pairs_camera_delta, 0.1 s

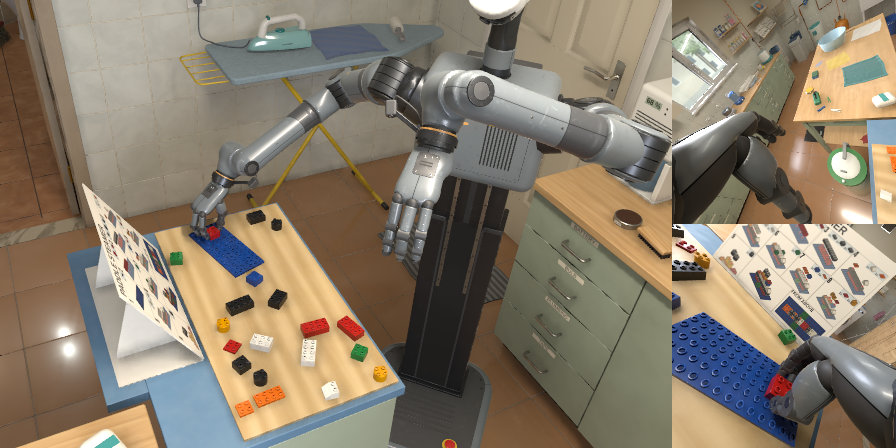R -347 18 1820, -3 81 59, -74 37 -56, 25, tips 17 24 123, 25 66 125, 6 66 124, -14 43 56. L 111 7 1056, -5 79 62, 35 -56 75, 96, tips 17 13 122, 29 -106 123, 6 -107 125, -18 -107 121. Camera 1191, 5 -79 -62

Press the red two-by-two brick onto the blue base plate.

R: position x=+0 y=+6 z=+6 rotation rx=+0.1 ry=+0.3 rz=-0.4 grip=-15 thumb thumb_x=+4 thumb_y=+29 thumb_z=-9 index index_x=-1 index_y=-16 index_z=-5 middle middle_x=+0 middle_y=-13 middle_z=-5 ring ring_x=+0 ring_y=+0 ring_z=+0 | L: position x=-4 y=+0 z=+0 rotation rx=+0.0 ry=+0.1 rz=-0.2
